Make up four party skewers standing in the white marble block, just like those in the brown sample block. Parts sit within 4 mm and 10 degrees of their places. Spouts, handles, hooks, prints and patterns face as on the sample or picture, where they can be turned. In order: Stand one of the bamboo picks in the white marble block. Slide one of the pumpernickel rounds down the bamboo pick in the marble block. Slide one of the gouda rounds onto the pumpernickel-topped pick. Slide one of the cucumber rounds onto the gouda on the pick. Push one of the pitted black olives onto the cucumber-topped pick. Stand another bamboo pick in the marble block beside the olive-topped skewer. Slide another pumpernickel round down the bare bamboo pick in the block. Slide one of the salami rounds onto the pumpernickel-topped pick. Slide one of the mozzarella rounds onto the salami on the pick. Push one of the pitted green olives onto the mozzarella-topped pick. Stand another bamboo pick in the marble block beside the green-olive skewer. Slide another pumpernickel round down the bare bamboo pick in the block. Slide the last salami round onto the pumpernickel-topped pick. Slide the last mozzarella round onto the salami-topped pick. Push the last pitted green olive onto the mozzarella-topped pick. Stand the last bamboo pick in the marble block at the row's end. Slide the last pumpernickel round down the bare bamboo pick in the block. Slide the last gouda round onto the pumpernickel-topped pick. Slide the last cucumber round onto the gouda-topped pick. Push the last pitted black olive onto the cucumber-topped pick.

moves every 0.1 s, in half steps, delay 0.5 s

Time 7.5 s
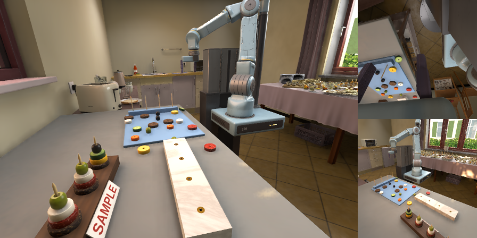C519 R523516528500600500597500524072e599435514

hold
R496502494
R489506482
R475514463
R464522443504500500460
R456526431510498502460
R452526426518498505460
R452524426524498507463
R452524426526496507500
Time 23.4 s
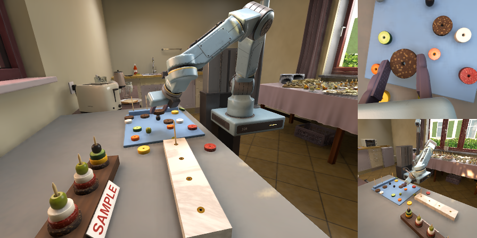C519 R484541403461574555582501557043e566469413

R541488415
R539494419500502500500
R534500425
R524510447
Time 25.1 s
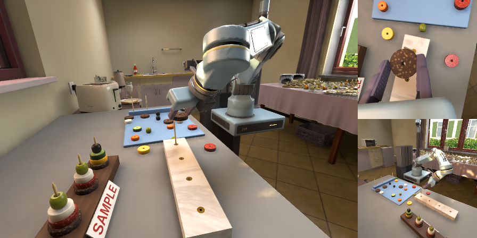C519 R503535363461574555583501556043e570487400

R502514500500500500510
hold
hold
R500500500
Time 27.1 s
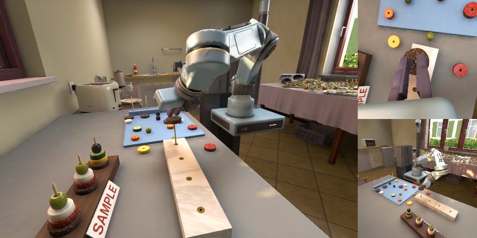C519 R496535365461574556583501556012e566488401

R502544502
R504560500
R502570500
R502572500
R502552500
R502532500
R500512500
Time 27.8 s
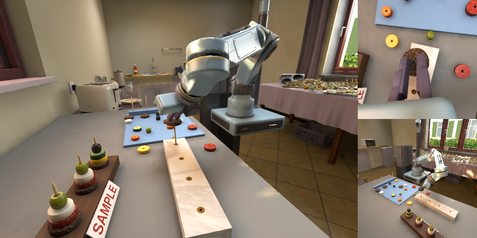C519 R496540366461574555583501556012e566489400

hold
hold
R506494492
R513484480
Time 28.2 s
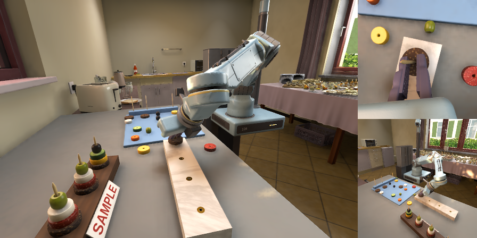C519 R497554365461573556583501556012e566494398

R515476470
R507476466
R483486465496502498500
R455498471494504496535
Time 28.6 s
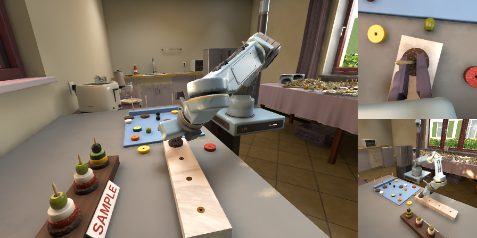C519 R497555365461574555583501556012e566495397

R434510490494504496500
R426518512492504496500
R429518536492504496500
R438518552492504496500
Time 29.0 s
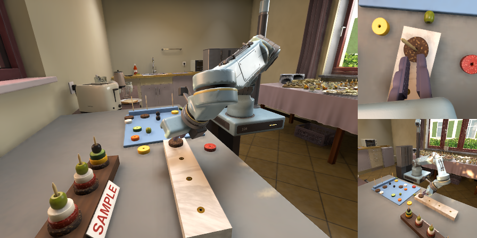C519 R499551360461574555582501557012e566497396

R458510549494504496500
R473506535
R487504518
hold
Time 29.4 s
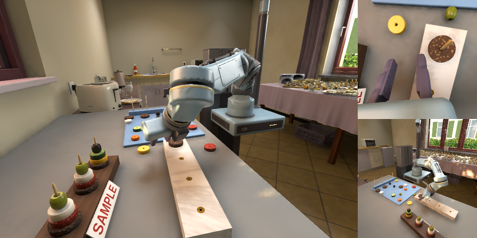C519 R487553357465577553584501554040e551508398

hold
hold
R498518506500506500500
R494536512500510500500
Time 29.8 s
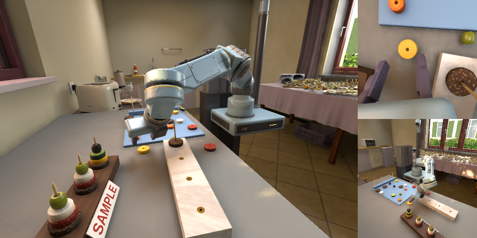C519 R477555367469580551585500552047e546503401

R492544512500512500500
R494538512500510500500
R492524506
R492510500
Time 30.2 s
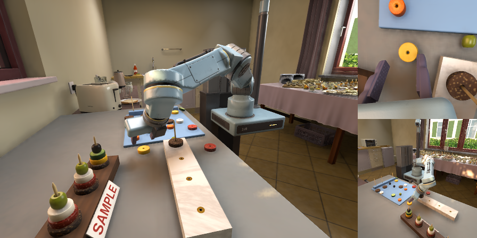C519 R476555368468580551585501552047e546502402

hold
R498502500
hold
hold
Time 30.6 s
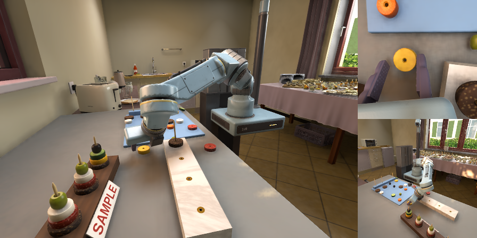C519 R475564370473580553589501545047e544506401

hold
R500500500500500500486
hold
hold
hold
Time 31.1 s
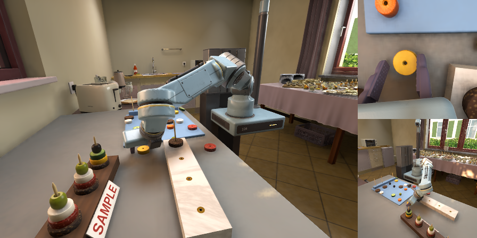C519 R474565370473580553589501545047e542508401

hold
hold
hold
R500500500500500500490
hold
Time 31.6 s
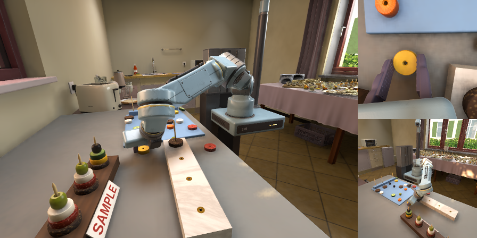C519 R474565370473580553589501545037e542508401

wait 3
R502488498
R504470494
R506444490
R510426486500498500500
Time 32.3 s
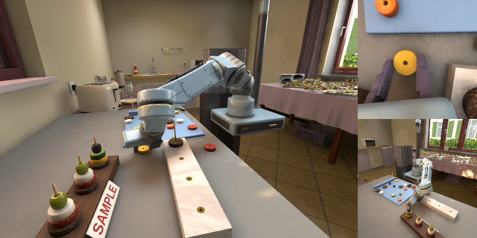C519 R474565370473580553589501545037e542508401

R519414485500494500500
R527410483500492500500
R537414481500490500500
R549424482500490500500
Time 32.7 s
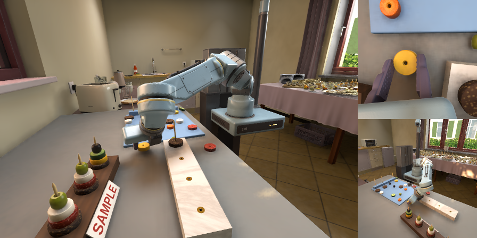C519 R474561369473580553589501545037e543507402

R567442482500492500500
R579466485500492500500e578446495
R582490489500492500500e584452495
R578504491500494500500e574462498
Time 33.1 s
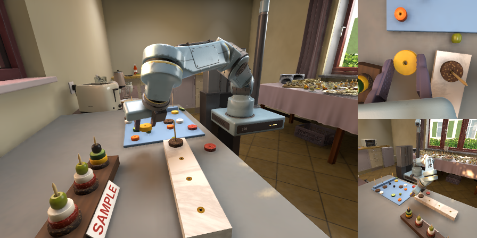C519 R479542366470580552587501549037e545501403

R554516494500496500500e548478500
R526520497
R508514498
hold
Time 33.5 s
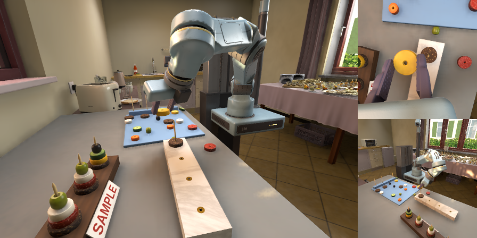C519 R494531362467581549584501555037e558489402

hold
hold
R487502516
R477504529502500500500
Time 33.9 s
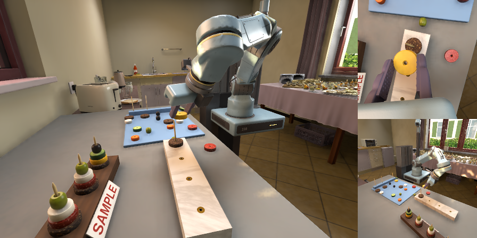C519 R504534361466581548582501557037e569484402

R473506531
R479508523
R490514514
R498522504
R502538498
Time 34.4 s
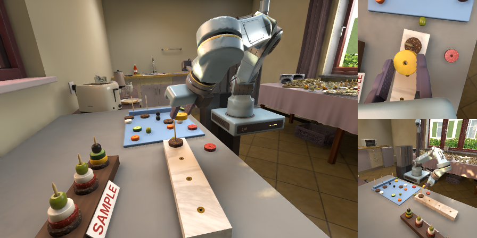C519 R503535362466580548582501557037e569483402

R504552498
R504564498
R504568498
R504552498
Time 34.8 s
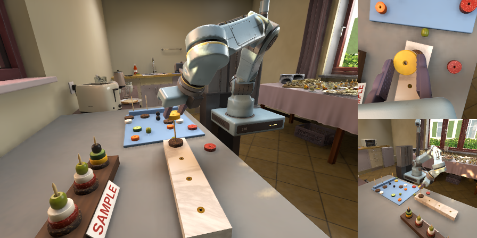C519 R498537368466580549582501557037e568481404

R502530498
R500512500
R500504500
hold
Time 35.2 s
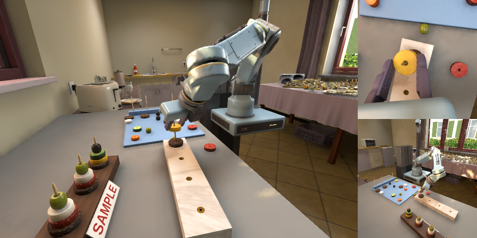C519 R499547367465580549582501557037e568485402

hold
R500502500500500500510
hold
hold
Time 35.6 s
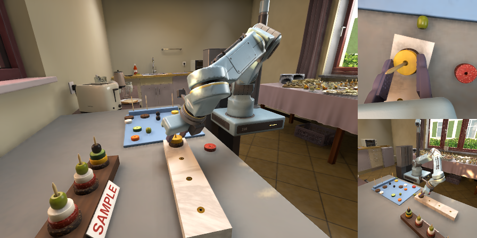C519 R499554367465580549582501557036e568488400

hold
hold
R500498500
hold
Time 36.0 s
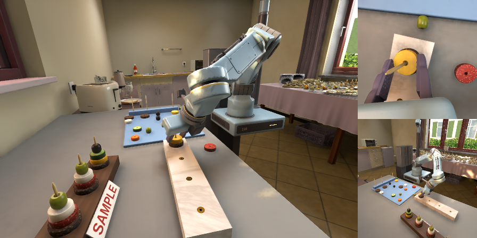C519 R499554367466580549582501557037e568488400

hold
hold
R506490496
R512474490
R517448485
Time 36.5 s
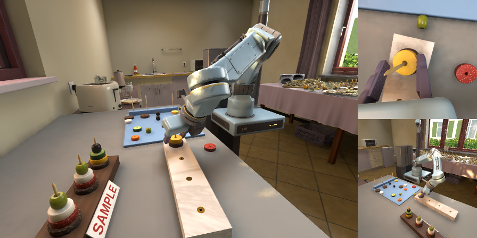C519 R499555367466580549582501557047e568488400

R515426482
R510418486
R500424496502502502495
R479448517504502502500
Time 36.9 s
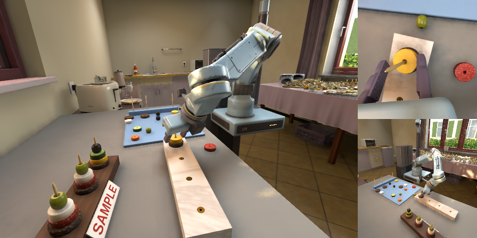C519 R500553366466580549582501557047e568487400

R461474539504502502500
R444500556
R438520564504500502500e482488511
R434530568504502502500
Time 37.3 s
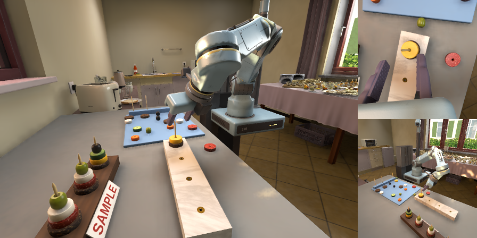C519 R503537363465580549582501557047e569483402

R438536566504502504500
R436538566504502504500
R438540564504500502500
R436542566504500502500
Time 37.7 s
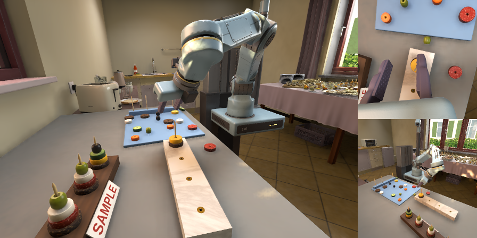C519 R494533372465578551583501556042e566479405

R438542566504502502500
R442540562502502502500
R444536556502500502500
R459526543
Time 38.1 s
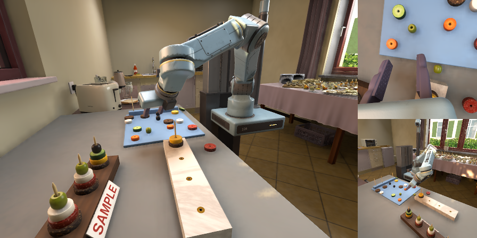C519 R479541387464576554584501554042e560479407

R473516527
R490506512
R498502504
hold
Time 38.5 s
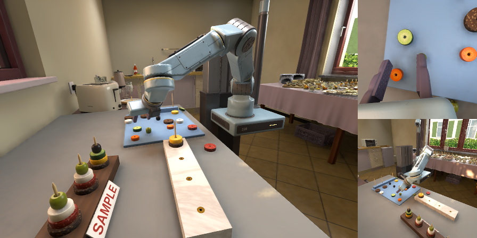C519 R466550401463574557584501554042e552481409

hold
R496518508
R491534516
R489540518500498500500
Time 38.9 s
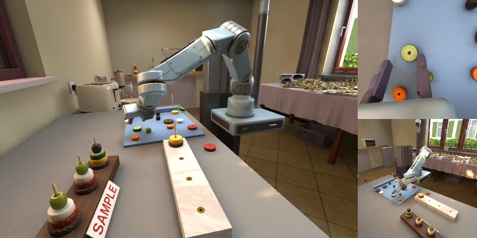C519 R461553406463574557584501554042e547483411

R490536514
R490522508
R490510502
hold
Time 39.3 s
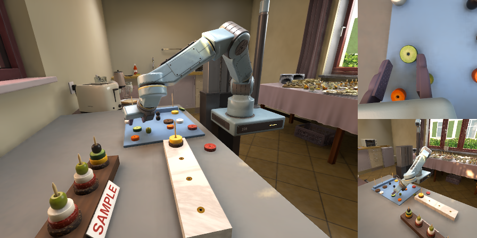C519 R460556408463573557584501554042e547483410

hold
R500500500
hold
R500500500500500500487
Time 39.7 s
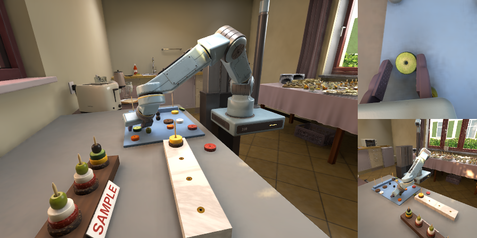C519 R458562410462573557584501555042e544487410

hold
hold
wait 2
R500500500500500500492
hold
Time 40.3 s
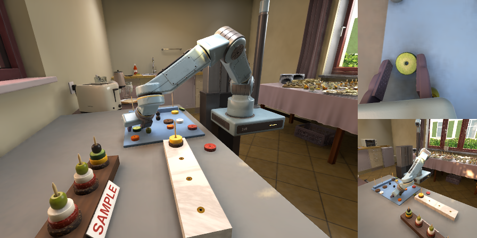C519 R458562410462573556584501555040e543487410

hold
R500500500500500500504
hold
hold
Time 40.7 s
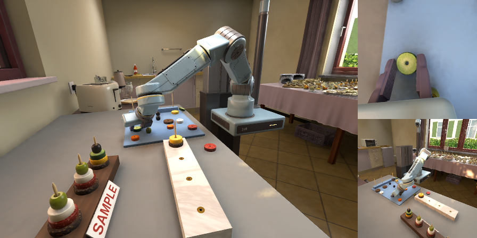C519 R458562410462573556584501555032e543487410

hold
hold
R504486492
R511470484
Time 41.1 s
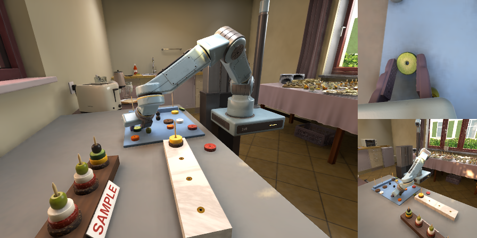C519 R458562410462573556584501555032e543487410

R523446469500498500500e528480497
R533430455
R546426443500496500500
R552432440500494500500
R560442434
R564452432502496500500
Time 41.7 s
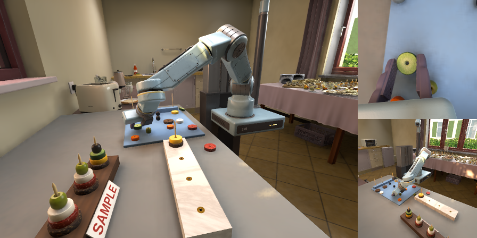C519 R459558408462573556584501555032e545486410

R568462428502494500500
R572468426500494500500
R574478426500494500500
R574484426500494500500
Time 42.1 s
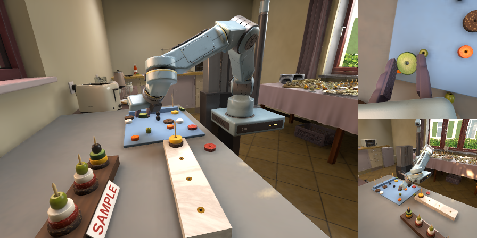C519 R470542395460574555582501558032e554480410

R572490426500496498500
R566496432
R550508452500498500500
R529516473
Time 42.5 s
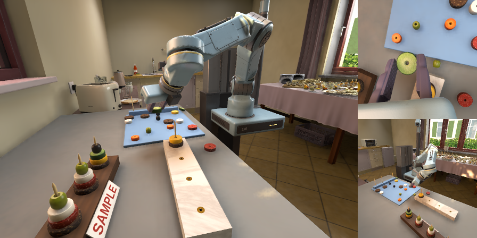C519 R485534379458573553579501561032e563478407

R510512490
hold
hold
hold
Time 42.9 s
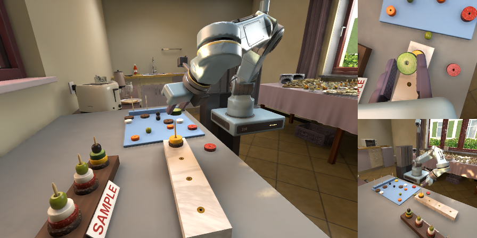C519 R501532364457574552577501563032e570482403

R490500512
R479502523
R475506527
R479510521e500496502
R490514512
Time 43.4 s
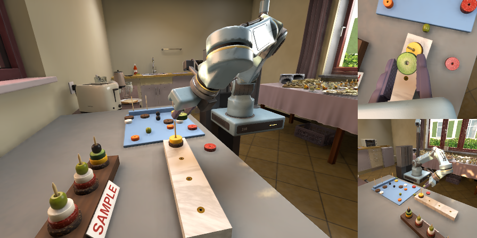C519 R503534361456573552577501564032e572485401

R498520504
R502532500
R502544500
R502556500
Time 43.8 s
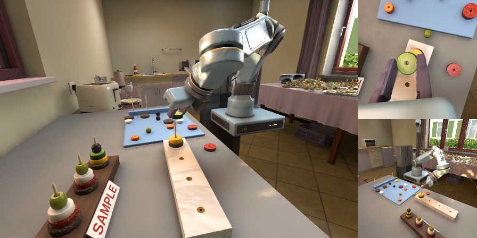C519 R500535365456574552577501564032e571483402

R500558502
R500542502
R500522500
R500508500
